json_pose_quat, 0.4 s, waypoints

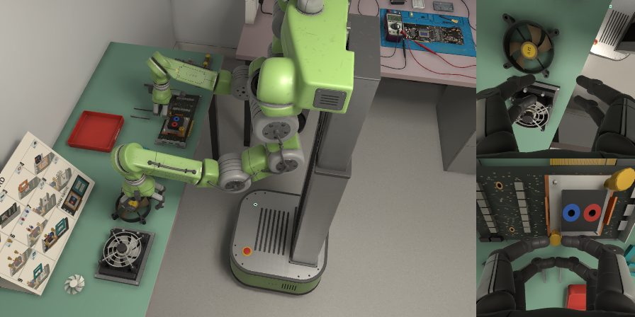R 536 -151 41, 7 1 -100, -2 100 1, 14, tips 18 -15 130, 18 15 130, -18 5 130, -18 -7 130. L 457 298 115, 0 0 -100, -97 -24 0, 61, tips 18 38 141, 18 -38 140, -18 -39 140, -18 39 140. Base. Camera 43 892 1295, 11 -57 -82, -98 -18 0
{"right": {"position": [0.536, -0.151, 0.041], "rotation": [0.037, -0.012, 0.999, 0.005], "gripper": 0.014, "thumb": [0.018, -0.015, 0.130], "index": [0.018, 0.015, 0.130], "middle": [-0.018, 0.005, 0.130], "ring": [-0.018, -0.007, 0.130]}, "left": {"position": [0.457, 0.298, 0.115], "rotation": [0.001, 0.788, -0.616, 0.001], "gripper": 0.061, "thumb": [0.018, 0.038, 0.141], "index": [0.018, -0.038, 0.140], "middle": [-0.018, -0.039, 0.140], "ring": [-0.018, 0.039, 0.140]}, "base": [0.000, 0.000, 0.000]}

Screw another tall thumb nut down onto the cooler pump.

{"right": {"position": [0.530, -0.166, 0.039], "rotation": [0.035, 0.433, 0.900, -0.012], "gripper": 0.000, "thumb": [0.018, -0.011, 0.129], "index": [0.018, 0.009, 0.128], "middle": [-0.018, 0.000, 0.128], "ring": [-0.018, -0.002, 0.127]}, "left": {"position": [0.458, 0.298, 0.115], "thumb": [0.018, 0.039, 0.140]}}
